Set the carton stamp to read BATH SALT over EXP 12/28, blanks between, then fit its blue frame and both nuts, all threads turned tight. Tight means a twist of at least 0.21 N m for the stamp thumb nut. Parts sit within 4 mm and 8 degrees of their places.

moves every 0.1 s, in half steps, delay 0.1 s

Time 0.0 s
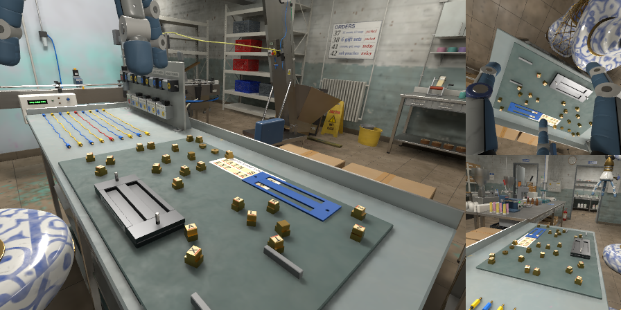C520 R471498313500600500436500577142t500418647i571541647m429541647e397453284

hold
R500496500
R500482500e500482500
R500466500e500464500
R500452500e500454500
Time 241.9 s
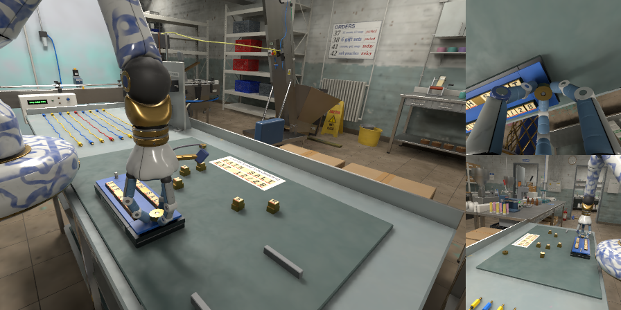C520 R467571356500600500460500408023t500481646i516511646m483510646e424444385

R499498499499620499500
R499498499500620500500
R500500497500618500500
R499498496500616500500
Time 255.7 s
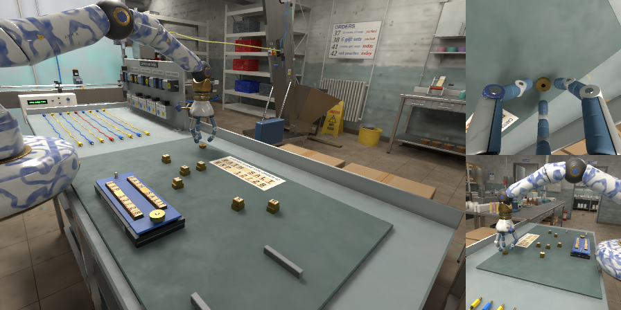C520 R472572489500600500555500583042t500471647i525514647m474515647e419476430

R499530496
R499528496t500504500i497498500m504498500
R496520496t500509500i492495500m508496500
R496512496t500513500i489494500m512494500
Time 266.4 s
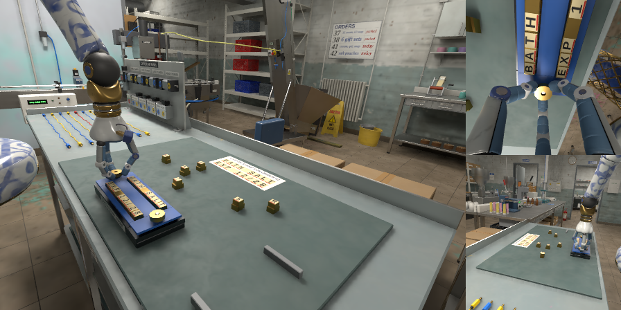C520 R427569399500600500404500471023t500481646i516509646m482510647e376445414

hold
R500498500500484500500t500507497i492497496m509492495
R499496501500464500500t500503499i497499499m503497499
R497496500500434500500t500499500i501500500m500501500
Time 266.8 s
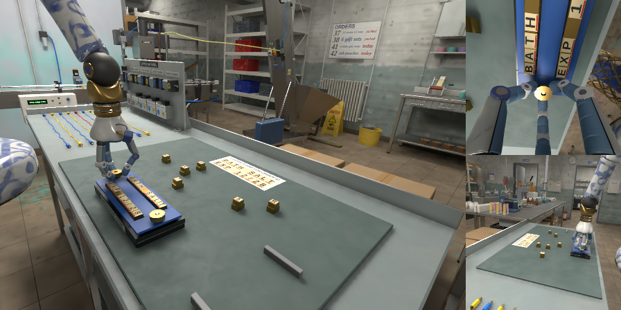C520 R427569399500600500408500461024t500480646i517510646m481509647e376445413

R497494500500406500500t500499500i501500500m499502500
R499496499500388500500t500498500i502500500m499502500
R501498499500382500500t500498500m498502500
R500498500499382501500t500497500i502500500m497502500
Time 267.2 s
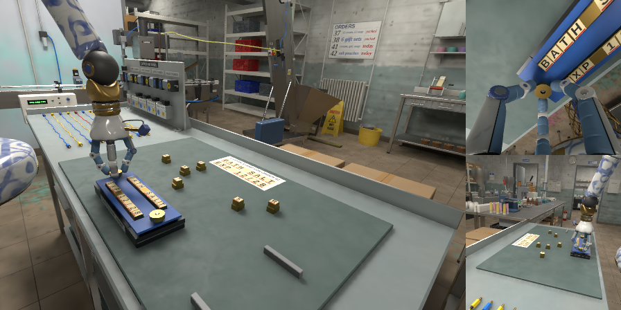C520 R427569399500600500459500409029t500477647i519511647m480511647e379440406

R500498500499380501500t500498499i502500499
R500500500500380500500i502501500
R500500500500382500500t500499500i502501500m500501500
R500500500500382500500
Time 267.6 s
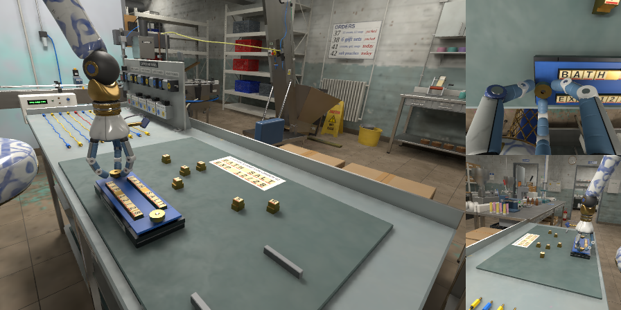C520 R427569399500600500542500409033t500475646i521512646m477512647e383437398

R500498500501380501500
R500500500500382503500
R500500500499382501500
R500500500500382500500
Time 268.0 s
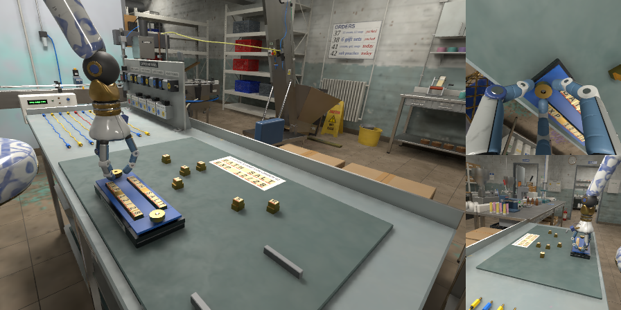C520 R427569399500600500593500462034t500475646i522512646m478513647e385436393

R500500500500382500500
R501498499500382500500
R500498500500382500500
R500500500499382501500
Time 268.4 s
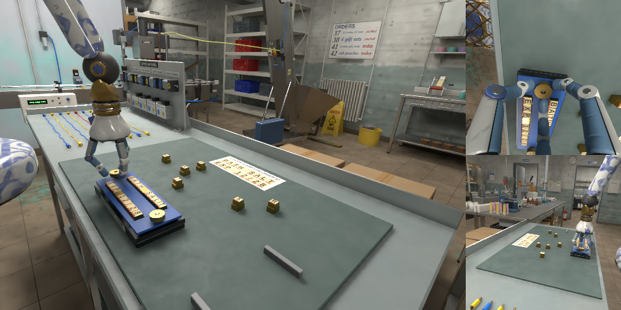C520 R427568399500600500589500545034t500475646i522512646m478513647e388435387

R500500500499382501500
R500500500500382503500
R499500499501382501500
R499500499500380500500
